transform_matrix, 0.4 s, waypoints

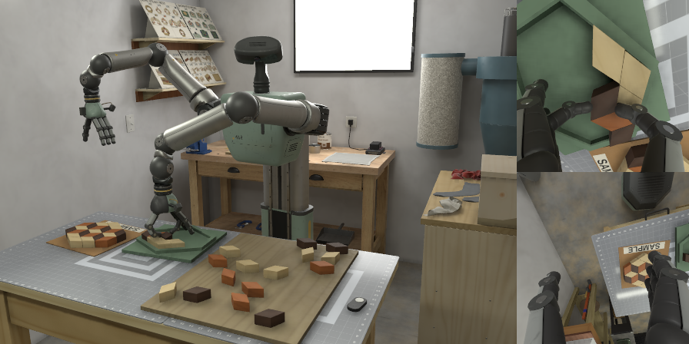R 445 -534 1273, 0 0 -100, 0 100 0, 126, tips 0 -75 145, 23 74 147, 0 74 147, -23 74 147. L 548 -58 1001, 1 0 -100, 96 -28 1, 29, tips 0 25 129, 23 -84 142, 0 -22 131, -23 -88 140. Base. Camera 1565 1071 1570, -79 -57 -23, -58 81 -2
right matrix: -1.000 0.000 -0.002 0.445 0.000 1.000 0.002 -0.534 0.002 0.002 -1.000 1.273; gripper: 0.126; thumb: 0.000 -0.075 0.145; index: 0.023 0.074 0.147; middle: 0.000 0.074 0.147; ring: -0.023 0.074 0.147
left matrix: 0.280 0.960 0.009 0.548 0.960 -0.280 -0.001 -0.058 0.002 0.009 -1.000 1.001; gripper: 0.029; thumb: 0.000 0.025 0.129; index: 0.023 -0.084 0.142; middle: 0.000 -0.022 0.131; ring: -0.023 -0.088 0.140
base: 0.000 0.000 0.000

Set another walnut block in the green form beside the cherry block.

right matrix: -1.000 0.001 -0.001 0.445 0.001 1.000 0.001 -0.534 0.001 0.001 -1.000 1.273
left matrix: 0.272 0.962 0.008 0.548 0.962 -0.272 0.001 -0.057 0.003 0.007 -1.000 1.007; gripper: 0.033; thumb: 0.000 0.028 0.130; index: 0.023 -0.086 0.141; middle: 0.000 -0.024 0.131; ring: -0.023 -0.091 0.139
